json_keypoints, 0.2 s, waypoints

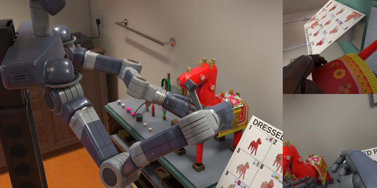R 502 -382 338, 3 86 -51, 99 4 13, 20, tips 17 23 106, 17 72 107, 6 44 74, -10 40 66, -21 39 60. L 539 -174 213, 84 27 -47, -30 95 1, 96, tips 15 20 118, 21 -115 118, 3 -107 124, -13 -113 118, -28 -105 102. Base. Camera 134 -1200 832, 18 88 -44, 98 -21 -4
{"right": {"points": [498.6, -484.9, 399.2, 482.7, -382.4, 335.7, 521.9, -380.7, 340.9], "thumb": [16.9, 23.2, 105.9], "index": [16.8, 71.6, 107.3], "middle": [6.3, 43.9, 73.8], "ring": [-9.8, 40.1, 66.0], "little": [-21.4, 38.9, 59.6]}, "left": {"points": [438.5, -206.6, 269.2, 521.8, -119.0, 213.1, 556.9, -229.6, 212.5], "thumb": [15.1, 20.4, 117.7], "index": [20.8, -115.3, 117.8], "middle": [3.4, -107.4, 123.9], "ring": [-12.6, -113.1, 117.8], "little": [-28.4, -105.3, 101.7]}, "base": [0.0, 0.0, 0.000]}

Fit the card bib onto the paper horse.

{"right": {"points": [498.6, -485.1, 399.1, 482.7, -382.6, 335.6, 522.1, -381.0, 340.8], "thumb": [16.9, 23.2, 106.0], "index": [17.0, 72.4, 107.6], "middle": [6.3, 43.9, 73.5], "ring": [-9.9, 40.1, 66.1], "little": [-21.2, 39.0, 59.6]}, "left": {"points": [440.2, -205.6, 269.8, 523.9, -118.4, 213.6, 558.5, -229.2, 213.2], "thumb": [14.3, 17.1, 118.6], "index": [20.8, -109.3, 119.8], "middle": [4.1, -104.1, 124.9]}, "base": [0.0, -0.2, 0.000]}
